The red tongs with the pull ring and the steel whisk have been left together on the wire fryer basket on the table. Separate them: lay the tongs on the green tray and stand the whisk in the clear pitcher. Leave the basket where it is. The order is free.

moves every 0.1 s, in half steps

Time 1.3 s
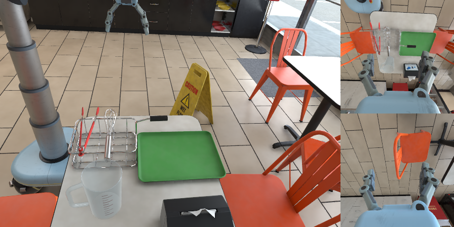C538 R290604380499600500599501515104e279572454 L469572446499600500599501515104e478501524

hold
hold
L500504500
L501510499499502499500e499524507
L501518496496502499500e499548507
L501526493496502499500e495562511
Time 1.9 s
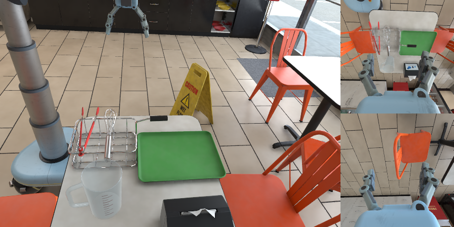C538 R291604380499600500599501515104e279572454 L469575446500600498599501514104e477505525

L500534492494502497500e492572509
L495540487493504499500
L490542482491504497500
R499500501 L483548478491502497500
L477550472490500496500
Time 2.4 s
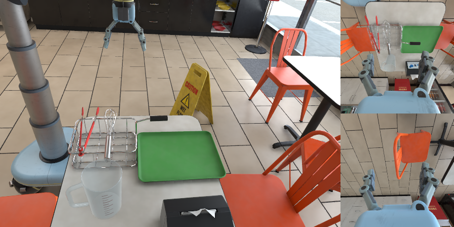C538 R291604380499600500599501515104e279572454 L467586441501600491599500512104e473528526

L468550467491500497500
L459548461493500496500
L452544457493500496500
L444540455491498497500
L438532455
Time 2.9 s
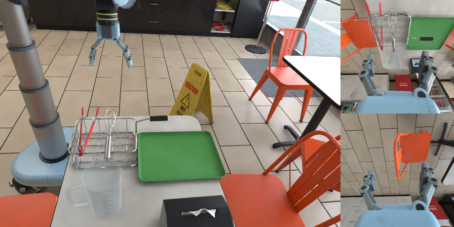C538 R290604380499600500599501515104e279572454 L455598430504599484599498513104e457557518

L434524456496498499500
L431518456496498499500
L434512459496498502500
L437506465
L444502472499498501500
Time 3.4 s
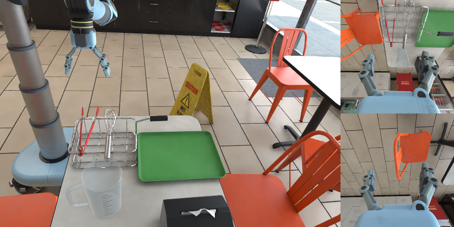C538 R290604380499600500599501515104e279572454 L438601419503598481599499514104e436574505

L451500476
L463498481499498501500
L474498489
L489498495
L496498499
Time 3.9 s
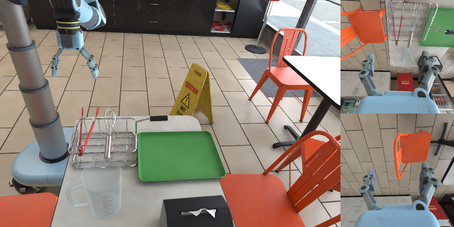C538 R290604380499600500599501515104e279572454 L431601416503598481599500516104e425578499

hold
hold
L500502500
R499508501e500508500 L500508500e500508500
R500518500e500518500 L499518501e500518500
R501530501e500532500 L499530501e500532500
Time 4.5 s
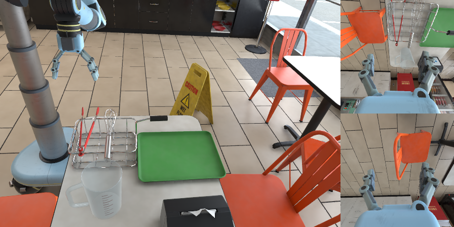C538 R290607380499600500599501515104e279574454 L431604416503598481599500516104e425580499

R500538500e500540500 L500540500e500540500
R499550501e500546503 L500548500e499544501
R499554501e499546504 L500552500e497544503
R501548501e500544503 L500548503e497544503
R500542500e500542500 L500542503e500542500
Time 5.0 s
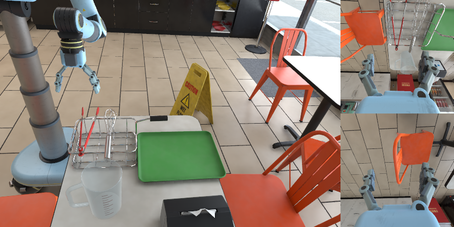C538 R291619380499600500599501515104e279585454 L431616416503598481599500516104e425591500

R500540500e500542500 L500540500e500542500
R500542500e500542500 L500542500e499542499
R500540500e500542500 L500540500e500542500
R500540500e500542500 L500540500e500542500
R499540501e500542500 L500538500e501542499
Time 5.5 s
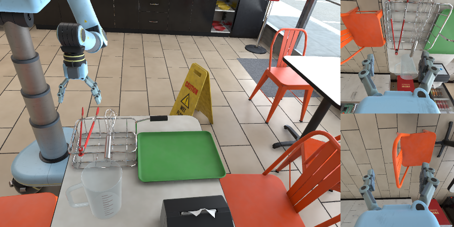C538 R290631380499600500599501515104e279596454 L431628415503598481599500516104e425602500

R499542501e500544500 L499540501e500542500
R499542501e500544500 L499542501e500542500
R500542500e500544500 L501544501e500542500
R501540501e501544499 L501542501e501542499
R501542501e501544499 L500542500e501544499
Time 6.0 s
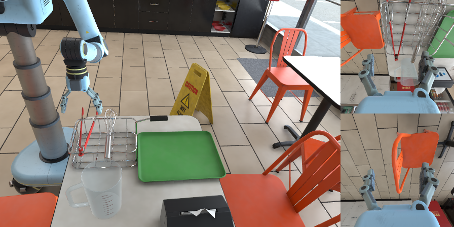C538 R290641380499600500599501515104e279608454 L431638416503598481599500516104e425613500

R500542500e500544500 L499540501e501544499
R500542500e500544500 L499540501e501544499
R500540500e500544500 L500542500e501544499
R499538501e500544497 L500540500e503542497
R499530501e500542497 L500530500e504540496
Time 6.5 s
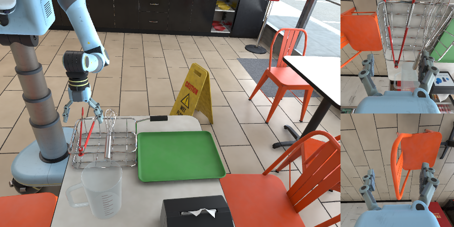C538 R290653380499600500599501515104e279620454 L431650416503598481599500516104e425625500

R500518500e501530496 L500518500e504528496
hold
R500500500
hold
hold
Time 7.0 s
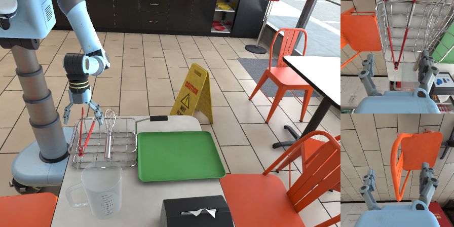C538 R290654380499600500599501515104e279623454 L431651415503598480599500516104e426628499

hold
L500506500500500500497
L499514501500500500482
L499528501
L500540500500498500475
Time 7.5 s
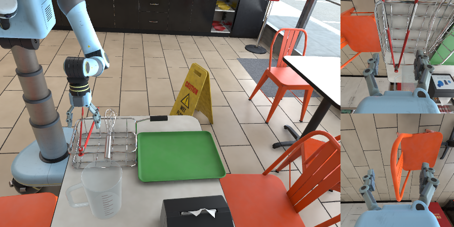C538 R290654380499600500599501515104e279623454 L431655415503598481599500516084e425629500

L501544499
L500542500500500500487
L499532501
L500518500500500500460
L500506500499500499460
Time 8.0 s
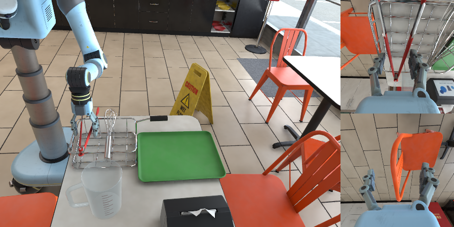C538 R290654380499600500599501515104e279623454 L431663415503598481599500516061e422630502

L500502500499500499460
L500502500500500500460
L500500500500500500490
L500500500500500500490
L499498501500500500493
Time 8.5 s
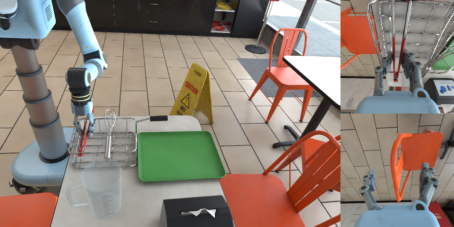C538 R290654380499600500599501515104e279623454 L431664415503598481599500516021e422631502

L499498501500498500490
L500498500500498500492
L500500500500500500493
L500500500500500500493
L500498500500500500493
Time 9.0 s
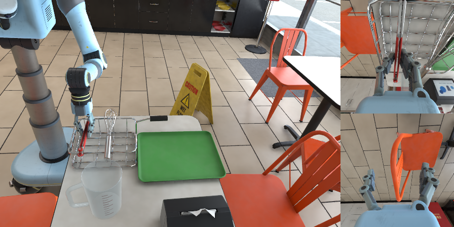C538 R290654380499600500599501515104e279623454 L431664415503598481599500517013e422631502

hold
L506492503500498500500
L517482502500494500500
L535462503500488503500
L555438503502480504500
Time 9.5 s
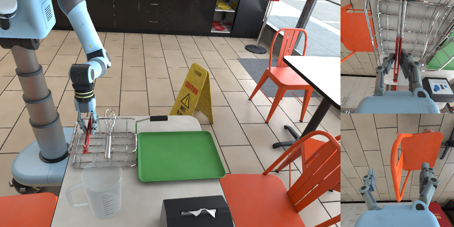C538 R290654380499600500599501515104e279623454 L436659415503598481597501523013e426629502

L574426507502474504500
L581424511502470504500
L585432518503468506500
L591440523502468507500
L595452530500466506500
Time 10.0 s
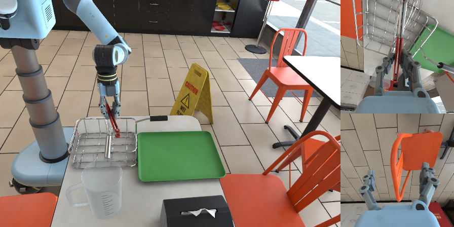C538 R290654380499600500599501515104e279623454 L456643419503599484588505546013e450613503

L597460537500466506500
L599470544500464506500
L602476550500464506500
L603482551499464507500
L604484553499464507500
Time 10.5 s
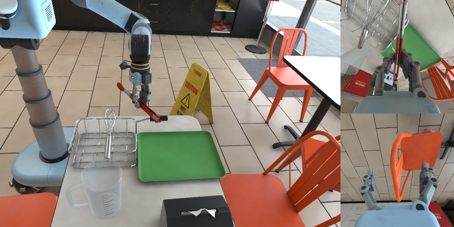C538 R290654380499600500599501515104e279623454 L485635431502599485566510574013e469589517

L602488550499464504500
L596494544500464503500
L587508539500464503500
L580522532499464501500
L574538527496464499500
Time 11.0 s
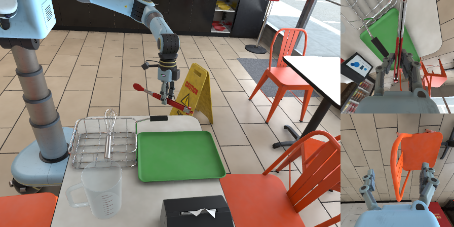C538 R290654380499600500599501515104e279623454 L506637441503599485541513590013e475574523

L566554521497466497500
L556570514497466497500
L547584503497466494500
L541594498494468492500
L535604495496468490500
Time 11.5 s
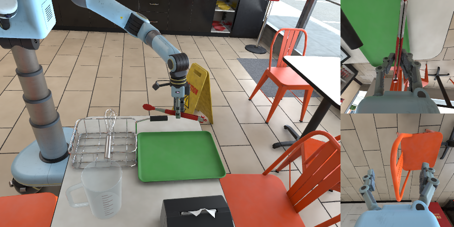C538 R290654380499600500599501515104e279623454 L523658443512598482509517598013e469589517

L531608494496468490500
L527608489496470490500
R500500500 L521590490497474492500
L513564493498482493500
L504534496498490496500
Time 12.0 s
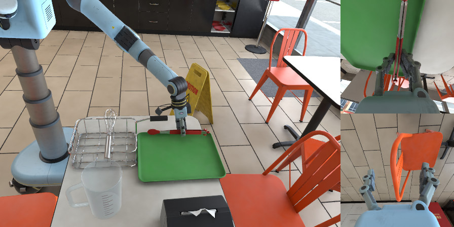C538 R291654380499600500599501515104e279623454 L530681442522596483487520597013e460601502

L498514496
hold
hold
hold
hold
hold
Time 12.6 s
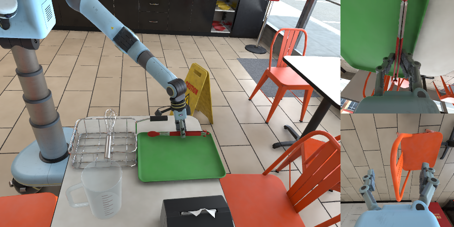C538 R291654380499600500599501515104e279623454 L530682441522596483486520597013e459601500

L497496500
hold
hold
hold
hold
L500500500
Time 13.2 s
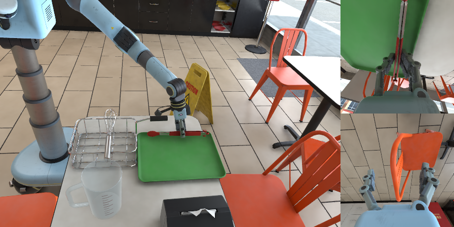C538 R291654380499600500599501515104e279623454 L530681441522596483486520597013e460602501

L500506500
L497510500
L497510500
L500508500
L500508500
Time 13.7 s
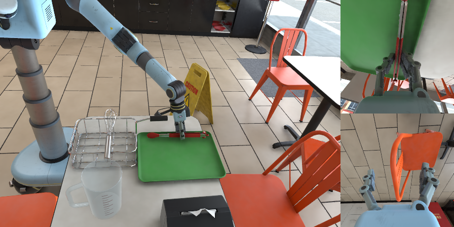C538 R291654380499600500599501515104e279623454 L530684441522596483486521597013e459602498

L499510501
L499510501
L499510501
L500498500
hold
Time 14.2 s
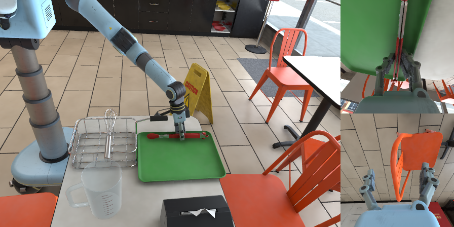C538 R290654380499600500599501515104e279623454 L530685441522596483486520597013e458602497

hold
L499498501
hold
hold
L500494492500500500510
